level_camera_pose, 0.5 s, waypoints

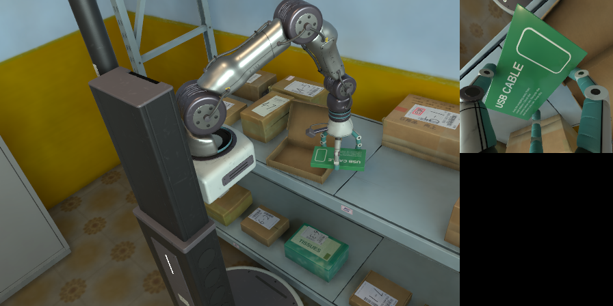R 212 757 931, 1 100 0, 32 -1 95, 105, tips 0 -66 123, 48 28 124, -49 28 124. Camera 845, -9 60 79, 99 15 0
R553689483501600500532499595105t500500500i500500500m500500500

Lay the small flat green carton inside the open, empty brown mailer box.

R533691505501600500557500582090t500512502i496491501m504490501
